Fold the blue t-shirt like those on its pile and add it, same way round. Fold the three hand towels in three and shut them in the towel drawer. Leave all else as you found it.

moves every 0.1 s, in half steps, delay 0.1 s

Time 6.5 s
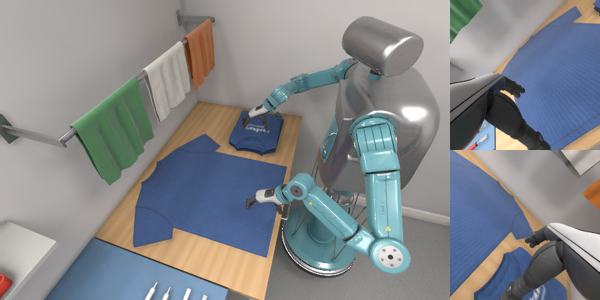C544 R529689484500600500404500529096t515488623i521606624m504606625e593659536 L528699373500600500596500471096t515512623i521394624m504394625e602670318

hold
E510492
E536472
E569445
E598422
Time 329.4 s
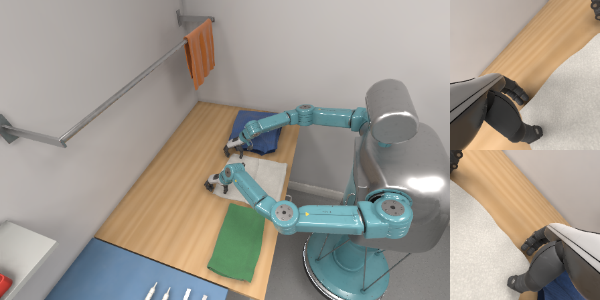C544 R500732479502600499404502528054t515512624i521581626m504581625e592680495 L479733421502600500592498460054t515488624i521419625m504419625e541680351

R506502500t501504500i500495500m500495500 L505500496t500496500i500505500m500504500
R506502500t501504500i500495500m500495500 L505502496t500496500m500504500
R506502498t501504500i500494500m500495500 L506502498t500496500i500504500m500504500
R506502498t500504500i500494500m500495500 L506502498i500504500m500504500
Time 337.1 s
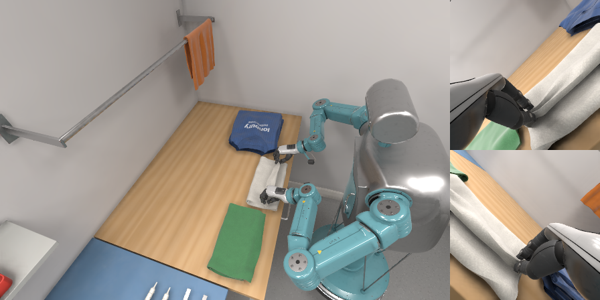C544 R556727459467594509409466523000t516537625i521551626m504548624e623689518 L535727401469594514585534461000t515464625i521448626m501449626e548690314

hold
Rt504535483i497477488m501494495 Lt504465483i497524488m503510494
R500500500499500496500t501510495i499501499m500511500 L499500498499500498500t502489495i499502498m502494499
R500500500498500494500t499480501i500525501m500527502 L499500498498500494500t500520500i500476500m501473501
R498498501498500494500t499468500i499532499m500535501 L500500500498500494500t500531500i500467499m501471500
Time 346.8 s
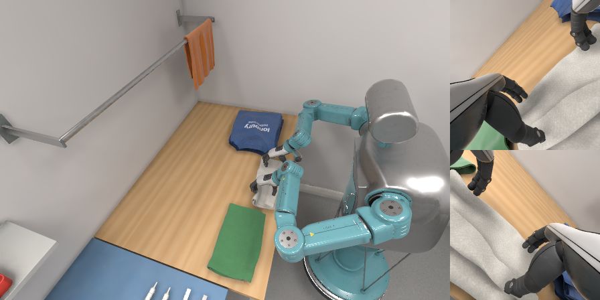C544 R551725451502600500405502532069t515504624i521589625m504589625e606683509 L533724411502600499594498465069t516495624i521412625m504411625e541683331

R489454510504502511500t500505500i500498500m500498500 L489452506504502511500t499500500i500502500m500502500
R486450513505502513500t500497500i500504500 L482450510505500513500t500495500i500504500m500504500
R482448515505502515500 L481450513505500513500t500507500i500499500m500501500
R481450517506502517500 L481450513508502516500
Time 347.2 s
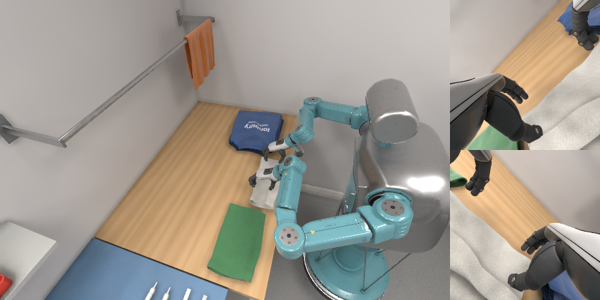C544 R548713453492600502406492532060t515511624i521585626m504586625e606678510 L530713413493600503593508465059t515488624i521414626m504414625e540677332

R480452515507500521500i500501500m500501500 L480452511509502520500t500505500
R478452516508500523500e503476509 L480456511510502522500e496478499
R475452519508500525500t500499500 L479456513510502524500
R471454520508500525500 L475456515510502524500
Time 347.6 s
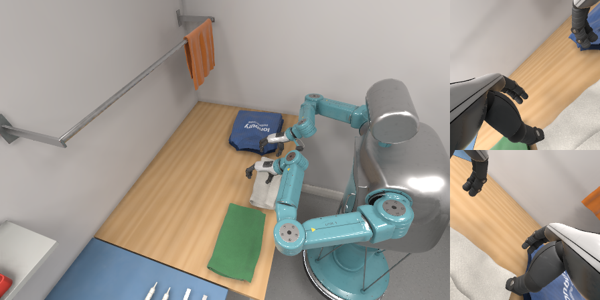C544 R543702457477597508409476532064t515508624i521587625m504587625e606673512 L525703416478597509590524464064t515493624i521414626m504414625e539673332

R469454521508500525500 L475456515511502526500
R468454524509500527500 L474458515511502526500
R466454524509502527500 L472460518511502526500
R464456525510502528500 L470460519509502527500
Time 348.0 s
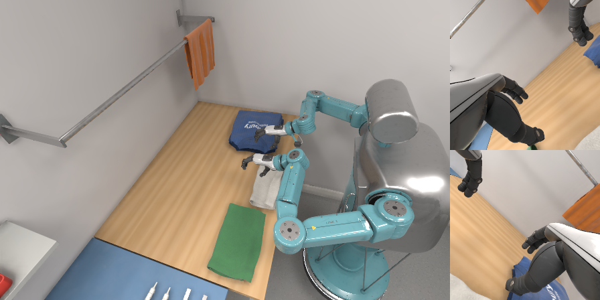C544 R535692462459590514415457530065t515507624i521587625m504587625e608671513 L519693420460590517583543466065t515493624i521414626m504414625e539671333

R462456526512500528500e509490508 L470460519512502528500e499488503
R463458527512500528500e509490508 L472460518512502528500
R465458527510500528500e511496509 L472462516512502528500
R465462527510500528500e508500506 L472464518512502528500
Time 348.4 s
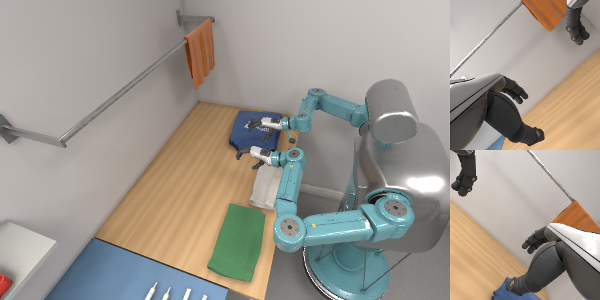C544 R527682468442578521426438526065t515507624i521587625m504587625e610670515 L512684424443579525572562469065t515493624i521414626m504414625e539669333

R467462526510500528500 L472466518512502528500
R468464524510500530500 L474466517513502527500
R470464523510500530500 L476466517514502529500
R472466524511502532500 L478468516515502531500
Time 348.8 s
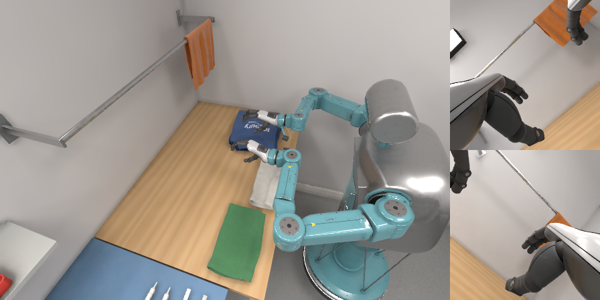C544 R519673474427562527441422521065t515507624i521587625m504587625e611671516 L506675428429563532557578475065t515493624i521414626m504414625e539670334

R474468524511502532500 L477470514515502531500e502508506
R474470522511500532500 L477472514515502531500e500506506
R474470522511500532500 L477472514515502531500e501510508
R474472522513500532500 L477474514514502529500e501514510
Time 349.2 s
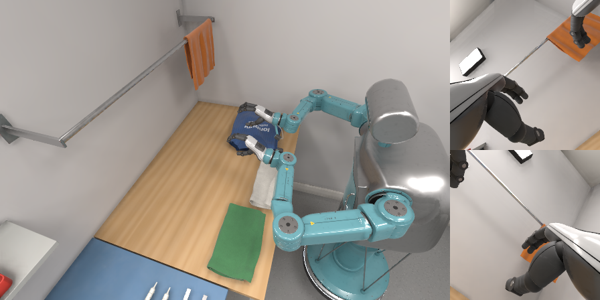C544 R513665479415541532462409514065t515507624i521587625m504587625e612674516 L500668432417541539537591483065t515493624i521414626m504414625e539672336

R475474521512500530500 L480476515514502529500e501512515
R477476520510500530500 L482476515514502529500e501510516
R475476521510500530500 L479478513513502527500e501510516
R477478519510500528500 L481478513513504527500e502510518
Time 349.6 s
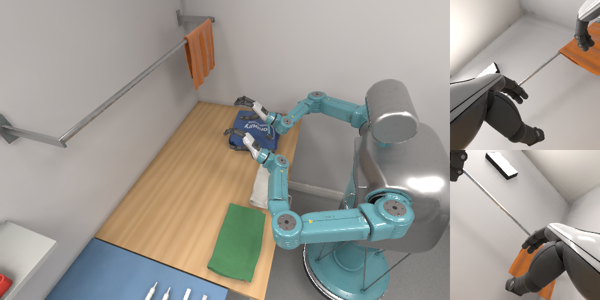C544 R507658484408518535483402506065t515507624i521587625m504587625e610676514 L496661435412518543516598493065t515493624i521414626m504414625e539675339

R479480518509500527500 L481480513513502525500e501508521
R481480517511502526500 L483480512513502525500e502506525
R481482517510502524500 L485482511512502523500e502506525
R482482517508500523500 L485484511512502521500e503504527
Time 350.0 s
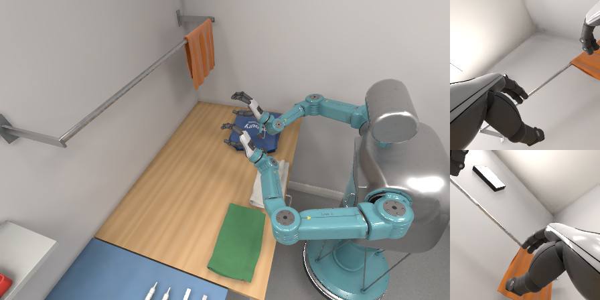C544 R502653488407497536503400498065t515507624i521587625m504587625e607678511 L492656438411497546497600502065t515493624i521414626m504414625e540676344

R484484516508500523500 L484486510512502521500
R484486516507500521500 L487486511509502520500
R486488513506500519500 L488488508508502518500
R486488513506500519500 L488490508508500518500
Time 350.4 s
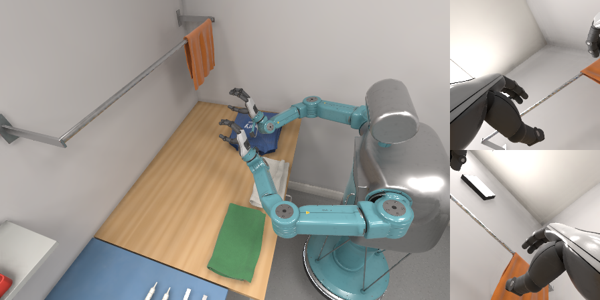C544 R499649492409480536519402493065t515507624i521587625m504587625e603679507 L489652440414479546482598510065t515493624i521414626m504414625e540677351

R487490513508502518500 L488492508508500516500
R489492510505502515500 L490492508507500514500
R490492508505500513500 L491492505506502513500
R494494506 L495494504504502507500
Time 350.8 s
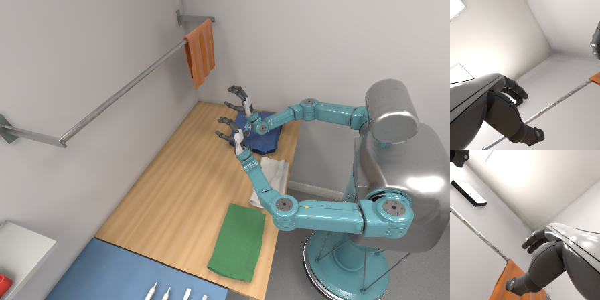C544 R496646494412467535531406488065t515507624i521587625m504587625e598679503 L487650442417466545470594516065t515493624i521414626m504414625e542678357

hold
hold
hold
hold
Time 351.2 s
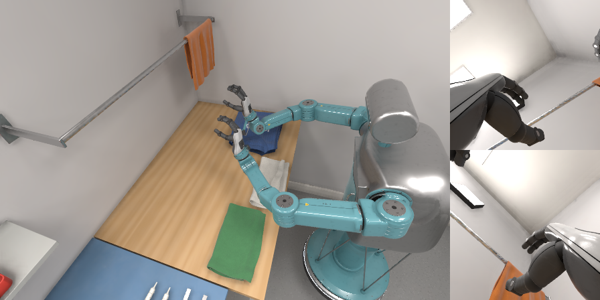C544 R496646494413464534533407487065t515507624i521587625m504587625e598679502 L486649442418464545469593517065t515493624i521414626m504414625e542678358

hold
R496502506499512498500 L496500506499504498500
R489504510499522496500 L492502513498510494500
R484506510496526495500 L489502518496514495500
R485504511496526495500 L489502517496512495500
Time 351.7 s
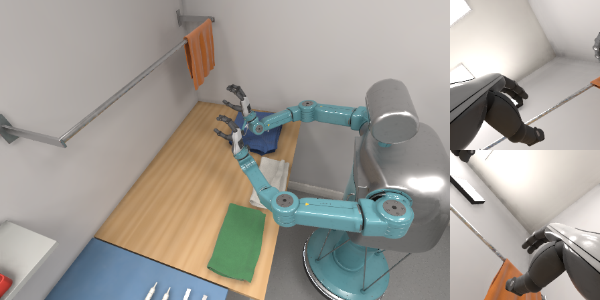C544 R494646496417466544530406484065t515507624i521587625m504587625e596680499 L485649444420467549472594518065t515493624i521414626m504414625e542677359

R490502508498518494500 L494500508497508497500
L499500503
R500500500500500500500
hold
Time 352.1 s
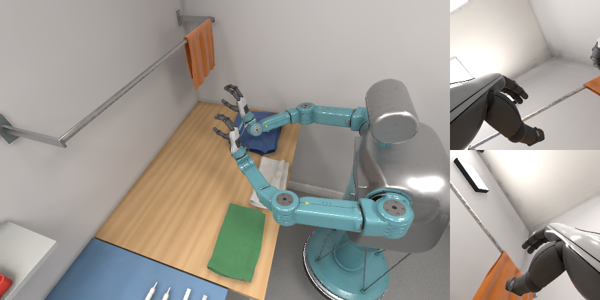C544 R493647498421469552526405483065t515507624i521587625m504587625e594680498 L484650446422469554474595517065t515493624i521414626m504414625e542676359

hold
hold
Re501508497
Re502524495
Re503536490
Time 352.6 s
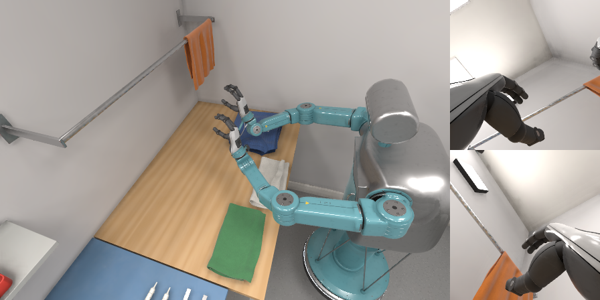C544 R493647498421469552526405483065t515507624i521587625m504587625e595682497 L484650446422469554474595517065t515493624i521414626m504414625e542676359

Re504538488
Re503536484 L500498500
Re502536482
R500500500e502534480
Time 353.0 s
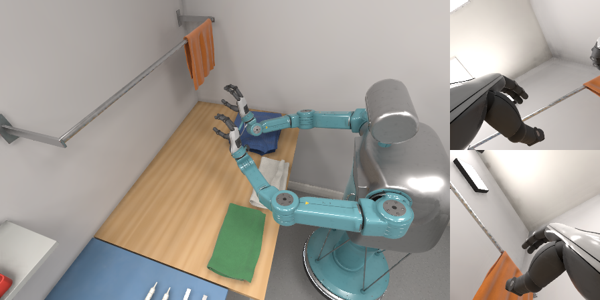C544 R493647498421469552526405483065t515507624i521587625m504587625e595690494 L484650446422469554474595517065t515493624i521414626m504414625e542676359

Re502528480
hold
hold
hold
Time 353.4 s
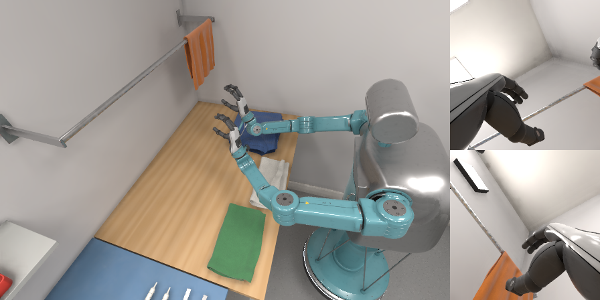C544 R493647498420469552526405483065t515507624i521587625m504587625e596694491 L484650446422469554474595517065t515493624i521414626m504414625e542676359

hold
B504497498
B513492494
B525485489
B535479484
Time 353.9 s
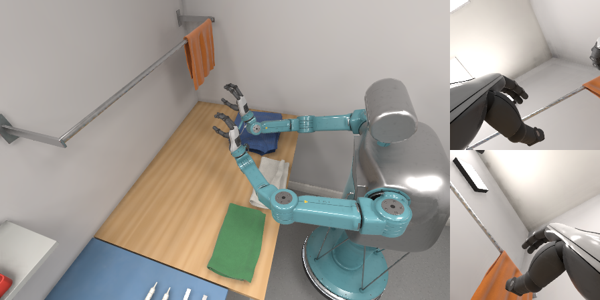C544 R492646503421469553526405482065t515507624i521587625m504587625e593694498 L482649451422469555474595518065t515493624i521414626m504414625e537676366

B542473481
B548470478
B551468477
B552467476
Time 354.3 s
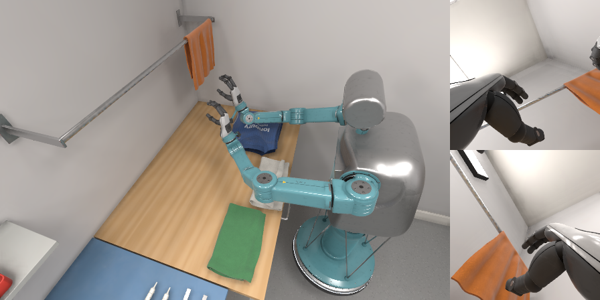C544 R485647532425469558524405481065t515507624i521587625m504587625e586694521 L472649481426469560476595519065t515493624i521414626m504414625e521676394

B550468477
B545471479
B539476482
B531481486
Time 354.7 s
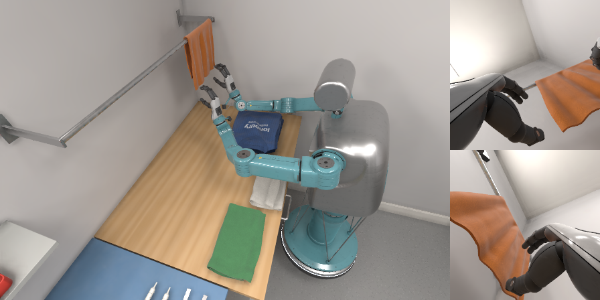C544 R479647564429469563523405479065t515507624i521587625m504587625e580694545 L463650514430469565477595521065t515493624i521414626m504414625e507676422

B521487490
B510493495
hold
hold
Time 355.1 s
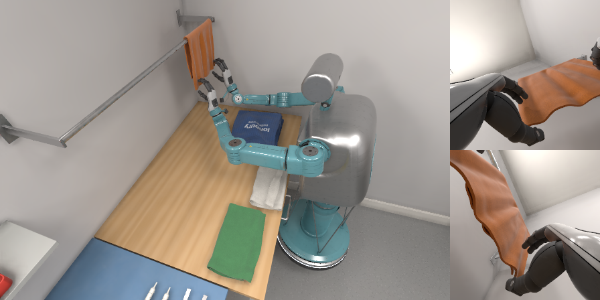C544 R478647576430469565522405479065t515507624i521587625m504587625e578694552 L460650527432469566478595521065t515493624i521414626m504414625e503676431

hold
hold
hold
hold
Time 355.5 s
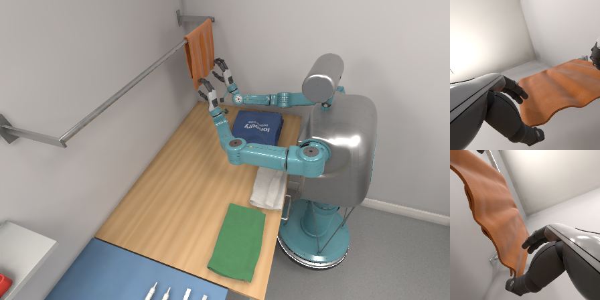C544 R478647575430469565523405479065t515507624i521587625m504587625e578694552 L461650526432469566478595521065t515493624i521414626m504414625e503676430

R500500504501498502500 L500500500501498502500
R499500510502494504500 L497500499504494503500
R497498515505492504500 L494500501505492504500
R495498516505490504500 L492500502505490504500
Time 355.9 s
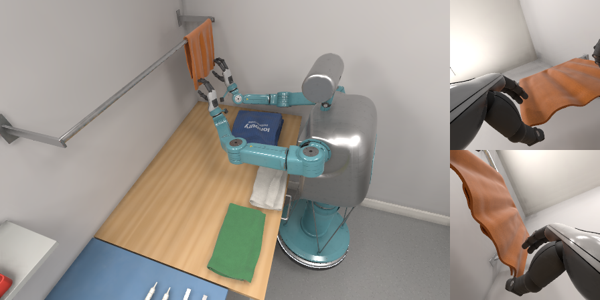C544 R478647577429467562525406478065t515507624i521587625m504587625e578693552 L460650526431467564476594522065t515493624i521414626m504414625e504677431

R492498518505490504500 L489500504505490504500
R491496516503492505500 L486498503505492504500
R490494515 L484496504
R489494513 L486496503
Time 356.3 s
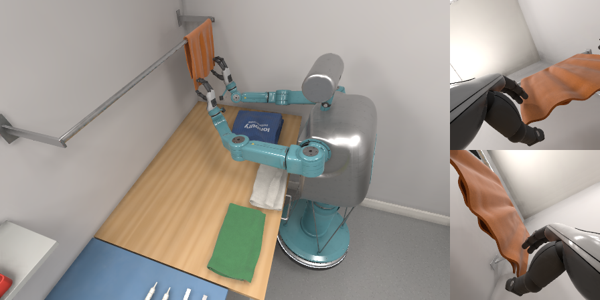C544 R476646581427463557530407477065t515507624i521587625m504587625e575688552 L457649526428463558471593524065t515493624i521414626m504414625e507678438

L492496502500498500500
hold
R500500500 L500500500500500500500
hold
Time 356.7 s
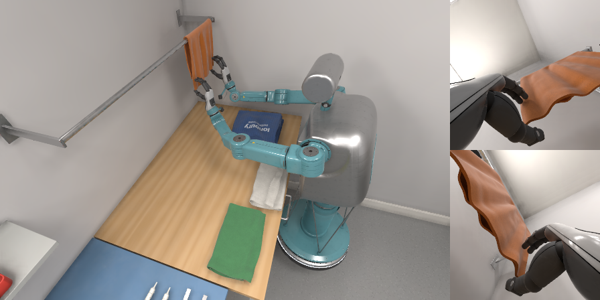C544 R475645581427463557530407477065t515507624i521587625m504587625e574687551 L456648527428462558471593524065t515493624i521414626m504414625e508677439

L500500500
hold
hold
Rt500505500i500496500m500496500 Lt500495500i500504500m500504500
Ri500495500m500495500 Lm500505500
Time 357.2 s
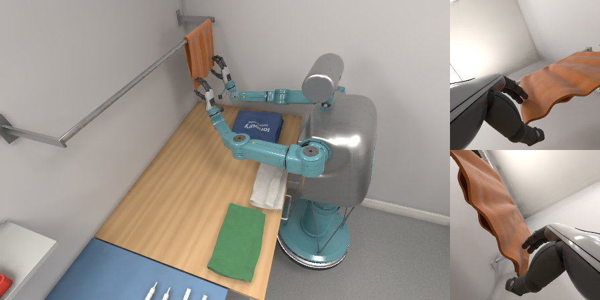C544 R475645581427463557530407477065t515507624i521587625m504587625e574687551 L456648527428463558471593523065t515493624i521414626m504414625e508677438

Rt500505500m500495500 Lt500495500i500504500m500505500
R498500501t500504500i500495500m500495500 Lt500496500i500505500m500505500
Rt500504500i500495500m500495500 Lt500496500i500505500m500505500
Rt500504500i500495500m500495500 Lt500496500i500505500m500505500
